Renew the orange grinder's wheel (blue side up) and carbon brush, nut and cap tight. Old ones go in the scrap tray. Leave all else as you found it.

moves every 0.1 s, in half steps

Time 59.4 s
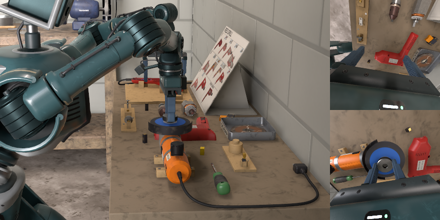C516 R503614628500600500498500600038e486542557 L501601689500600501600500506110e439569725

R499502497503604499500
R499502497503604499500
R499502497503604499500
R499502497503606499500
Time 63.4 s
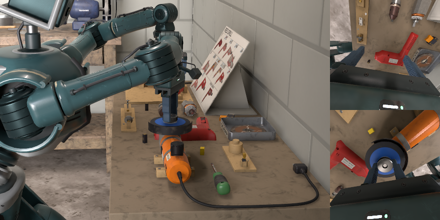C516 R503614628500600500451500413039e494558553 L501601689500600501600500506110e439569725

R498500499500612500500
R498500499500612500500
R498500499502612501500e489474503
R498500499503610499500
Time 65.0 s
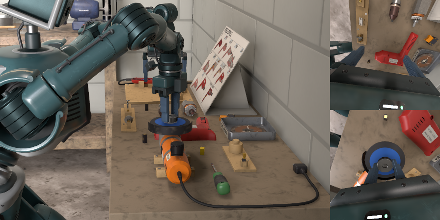C516 R503615628500600499558501582038e482538559 L501601689500600501600500506110e439569725

R499498497503612499500
R499498497501602498500
R499498497501564498500
R499498497501522498500
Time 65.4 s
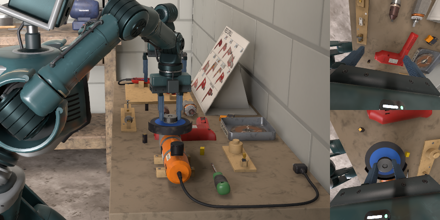C516 R503615629499600500599501515038e477534563 L501601689500600501600500506110e439569725

hold
hold
R499498497501498498516
R499498497501488498500
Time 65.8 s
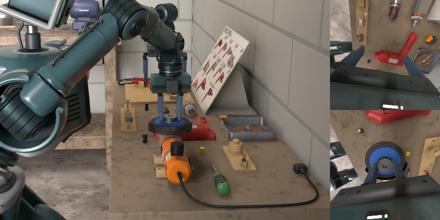C516 R503615628499600500599501515044e476534563 L501601689500600501600500506110e439569725

R501498498501450498500
R500500500500410500500
R500502500498392499500
R500500500498392499500
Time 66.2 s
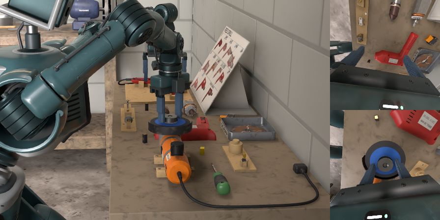C516 R503615628500600500569500573054e481537560 L501601689500600501600500506110e439569725

R499500502498392499500
R502500501500390500500
R500500500499392502500
R500500500498392499500
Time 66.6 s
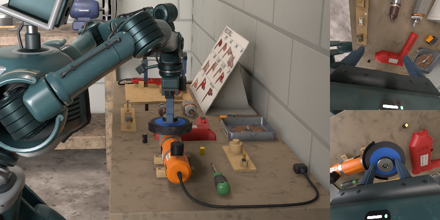C516 R503615628499600500503500600054e486543556 L501601689500600501600500506110e439569725

R500500500498392499500
R500500500500390500500e514520492
R500502500499392502500
R500502500498392499500
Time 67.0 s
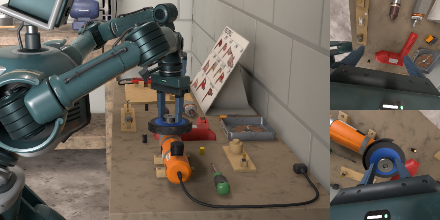C516 R503615628500600500421500562054e489548555 L501601689500600501600500506110e439569725

R500500500498392499500
R500500500498392499500
R500500500500392500500
R500500500499392502500
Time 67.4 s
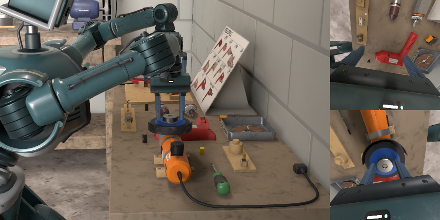C516 R503615628500600500400500495054e492554553 L501601689500600501600500506110e439569725

R500500500497390501500
R499500502498390499500
R499502502498390499500
R500500500500390500500e505512499
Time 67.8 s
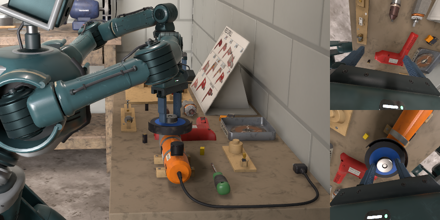C516 R503615628500600500446500416054e494558553 L501601689500600501600500506110e439569725

R500500500499390502500
R500500500497400501460
R500502500498436499460
R500500500500482500460
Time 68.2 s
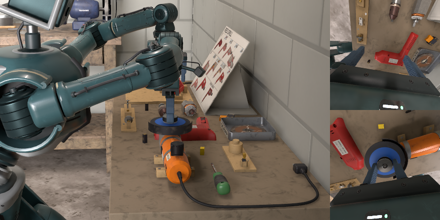C516 R503615628500600500502500400040e495561553 L501601689500600501600500506110e439569725

R500500500500540500460
R498500499500588500490
R498500499502606501490
R498500499503610499490
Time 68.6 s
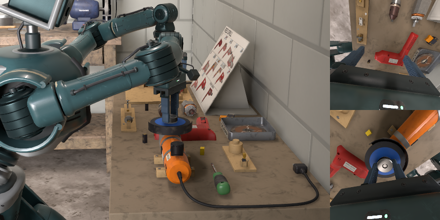C516 R503615628500600500442500418039e495559553 L501601689500600501600500506110e439569725

R499500497501612498500e491476499
R498500499500612500500
R498500499500612500500
R498500499503610499500
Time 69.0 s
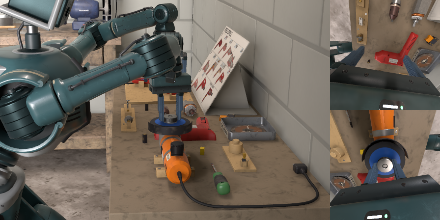C516 R503615628500600500401500489039e493555554 L501601689500600501600500506110e439569725

R498500499503612499500
R499500497500610500500e485470505
R500500500500610500500
R500498500500612500500
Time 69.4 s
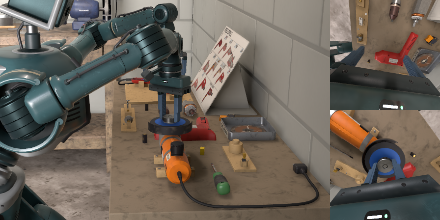C516 R503615628500600500425500566038e490549554 L501601689500600501600500506110e439569725

R500498500500612500500
R500498500501610498500
R501498498503608499500
R501498498503608499500
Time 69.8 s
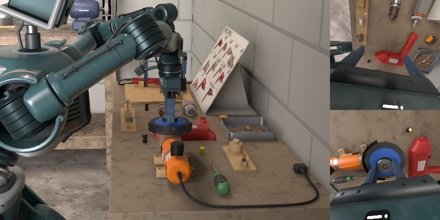C516 R503615628500600499499501600038e487544556 L501601689500600501600500506110e439569725

R501498498503612499500
R501498498503610499500e474468512
R501498498503610499500
R502498497501610498500
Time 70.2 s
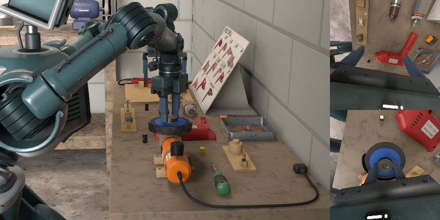C516 R503615629499600499574501567038e482539559 L501601689500600501600500506110e439569725

R502498497501612498500
R502498497501602498500
R500498496501564498500
hold
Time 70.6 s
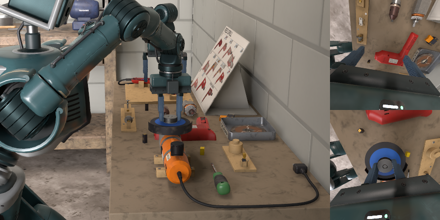C516 R503615629499600500599501514038e477535563 L501601689500600501600500506110e439569725

R500498496501504498500
hold
hold
R500498496499496497516
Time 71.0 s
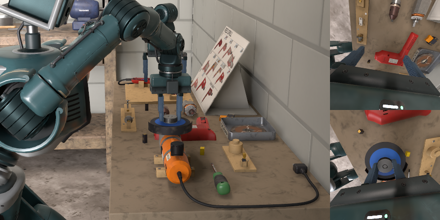C516 R503615629499600500599501514039e477534563 L501601689500600501600500506110e439569725

R500498496499488497500
R499498497500450500500
R500500500500410500500
R502500501498394499500
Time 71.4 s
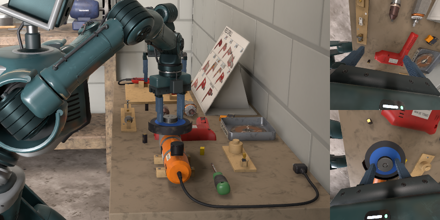C516 R503615628500600500582500557054e480536560 L501601689500600501600500506110e439569725

R500500500498392499500
R499502502498390499500
R500502500500390500500
R500500500499392502500
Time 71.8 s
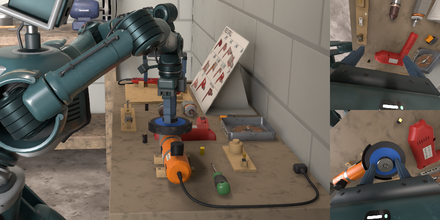C516 R503615628500600500513500599054e485542557 L501601689500600501600500506110e439569725

R500500500497392501500
R500500500498390499500
R500500500500390500500
R500500500500392500500e513518494
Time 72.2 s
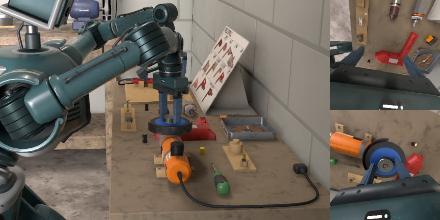C516 R503615628500600500436500577054e489548555 L501601689500600501600500506110e439569725

R500500500498392499500
R499500502498390499500
R499502502499390502500
R500502500499392502500
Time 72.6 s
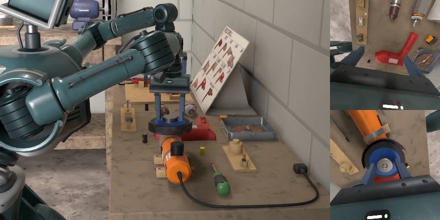C516 R503615628499600500400499504054e492553554 L501601689500600501600500506110e439569725

R501500498498392499500
R500500500498392499500
R500500500500390500500
R500500500500392500500
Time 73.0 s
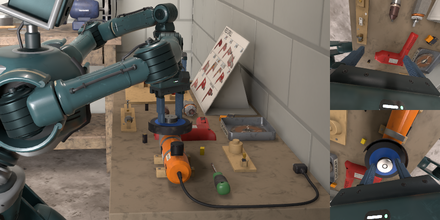C516 R503615628500600500430500429054e494558553 L501601689500600501600500506110e439569725

R500500500498392499500
R499500502497392501500
R499502502497396501460
R500500500500434500460
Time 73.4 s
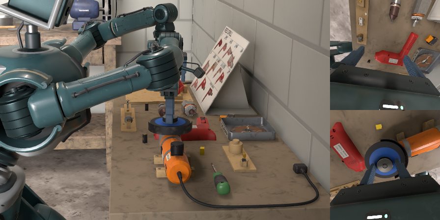C516 R503615628500600500499500400049e495562553 L501601689500600501600500506110e439569725

R498500499500482500460
R500500500500542500460e496486500
R501500498500588500490
R501500498500604500490
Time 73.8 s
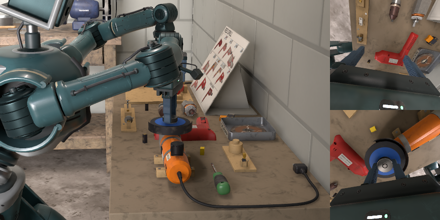C516 R503615628500600500461500408039e495560553 L501601689500600501600500506110e439569725

R501500498500608500490
R499500497502608501500
R499500497501608498500
R499500497501610498500e489474503
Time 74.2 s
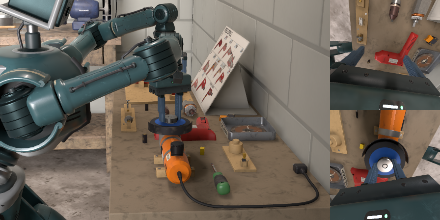C516 R503615628500600500406500465039e494557553 L501601689500600501600500506110e439569725

R499500497500610500500
R500500500500610500500
R500500500501608498500
R500500500503608499500
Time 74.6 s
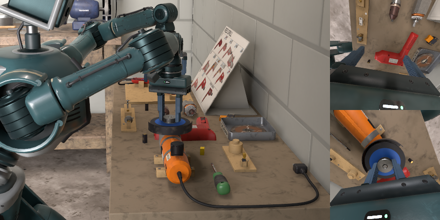C516 R503615628500600500411500546038e491552554 L501601689500600501600500506110e439569725

R500500500503608499500
R500500500503608499500e484470507
R500498500503610499500
R501498498501608498500
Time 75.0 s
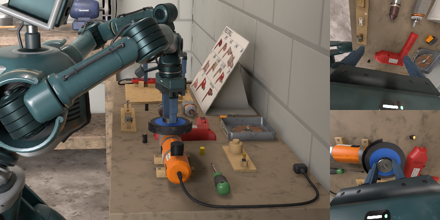C516 R503615628500600500464500593038e488546556 L501601689500600501600500506110e439569725

R501498498503606499500
R501498498503606499500
R501498498503608499500
R501498498503608499500
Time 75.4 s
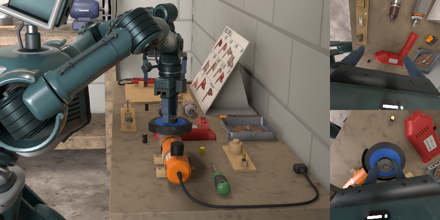C516 R503616629499600500552501586039e484541558 L501601689500600501600500506110e439569725

R502498497501610498500
R502498497503614499490
R499498497503606499490e470472515
R499498497501568498490
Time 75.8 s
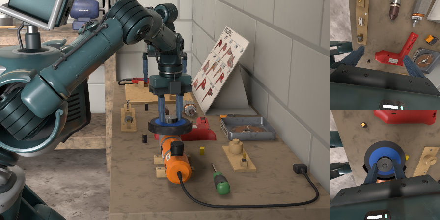C516 R503616628500600499596500527039e479536561 L501601689500600501600500506110e439569725

R499498502500524500490
R500498500502506501490
R500498500503502499490
hold
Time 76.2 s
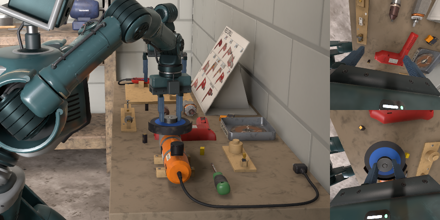C516 R503616628500600500597500523038e478535561 L501601689500600501600500506110e439569725

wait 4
R499496502
hold
hold
R500496500500510500500
R500496500500516500500
R500496500500516500500
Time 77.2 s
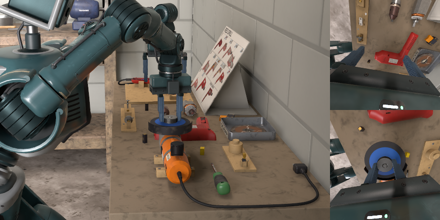C516 R503616628500600500598501519039e478535562 L501601689500600501600500506110e439569725

R500496500500512500500
hold
hold
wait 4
R498496499501506498515
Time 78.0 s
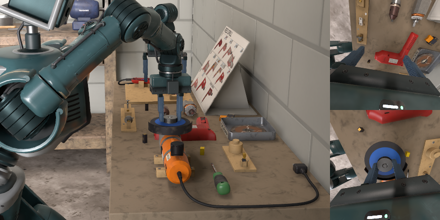C516 R503615628499600500599501517039e478535562 L501601689500600501600500506110e439569725

hold
hold
R500500500
hold
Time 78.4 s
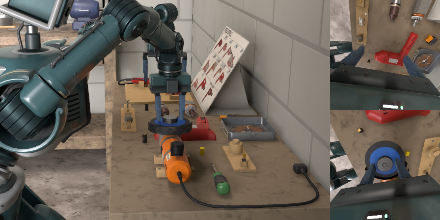C516 R503615628500600500599500514054e477534562 L501601689500600501600500506110e439569725

hold
R500492500 L499500490498502499460
R500476500 L502500473500502500460
R500464488 L505500449500500500460
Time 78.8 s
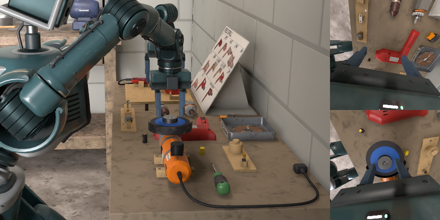C516 R503611628500600500599500514054e477534561 L502601684500600500600500505092e440569724

R500464465 L506500424500500500460
R503472441500502500494 L506498410500500500460
R505484419 L505498403500500500460e551454470
R505494407499502502500 L506500401500500500460e552450464
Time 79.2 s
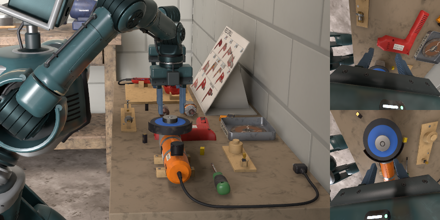C516 R504606616500600500599500513048e475528550 L502601667500600501600500505061e450561719

R504498404499502502500 L508500402500500500463
R506500405 L508500406
R506500405500502500500 L506498413
R504502409 L505500426
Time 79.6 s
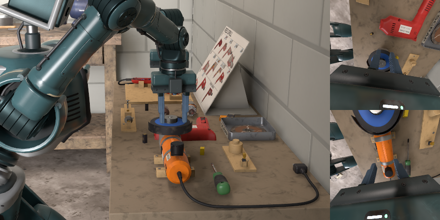C516 R505606592500600500599500512048e473524531 L504601644499600501600500505024e463552709

R504504416 L503500448e526476469
R504508432497502501500 L502500473e513484482
R503514453
R502512473 L500500500
